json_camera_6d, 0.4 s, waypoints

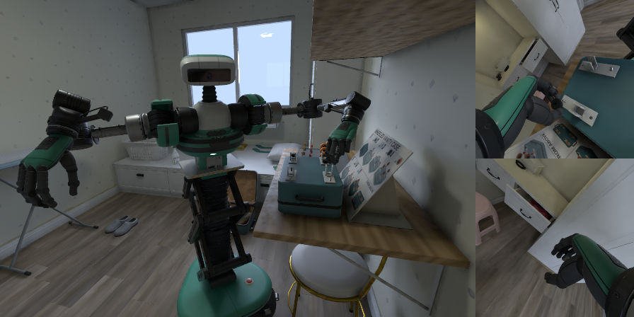R -397 85 513, 5 95 30, -17 30 -94, 42, tips 15 18 125, 21 75 125, 4 76 125, -12 76 122, -28 78 109. L 350 3 820, 4 95 31, 75 -23 62, 17, tips 16 -31 124, 24 -63 125, 7 -64 125, -10 -43 56, -22 -42 51. Base. Camera 1336, -4 -95 -30
{"right": {"position": [-0.397, 0.085, 0.513], "rotation": [0.983, 0.004, -0.182, -0.175, 0.303, -0.937], "gripper": 0.042, "thumb": [0.015, 0.018, 0.125], "index": [0.021, 0.075, 0.125], "middle": [0.004, 0.076, 0.125], "ring": [-0.012, 0.076, 0.122], "little": [-0.028, 0.078, 0.109]}, "left": {"position": [0.350, 0.003, 0.820], "rotation": [-0.662, -0.205, 0.721, 0.748, -0.234, 0.621], "gripper": 0.017, "thumb": [0.016, -0.031, 0.124], "index": [0.024, -0.063, 0.125], "middle": [0.007, -0.064, 0.125], "ring": [-0.010, -0.043, 0.056], "little": [-0.022, -0.042, 0.051]}, "base": [0.000, 0.000, 0.000]}

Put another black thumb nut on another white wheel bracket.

{"right": {"position": [-0.396, 0.084, 0.514], "rotation": [0.983, 0.004, -0.182, -0.175, 0.303, -0.937], "gripper": 0.042, "thumb": [0.015, 0.019, 0.124], "index": [0.021, 0.075, 0.125], "middle": [0.004, 0.076, 0.125], "ring": [-0.012, 0.076, 0.122], "little": [-0.028, 0.078, 0.109]}, "left": {"position": [0.332, 0.043, 0.806], "rotation": [-0.610, -0.220, 0.761, 0.791, -0.217, 0.572], "gripper": 0.003, "thumb": [0.016, -0.044, 0.121], "index": [0.022, -0.055, 0.123], "middle": [0.006, -0.059, 0.124], "ring": [-0.010, -0.043, 0.056], "little": [-0.022, -0.042, 0.051]}, "base": [0.000, 0.000, 0.000]}
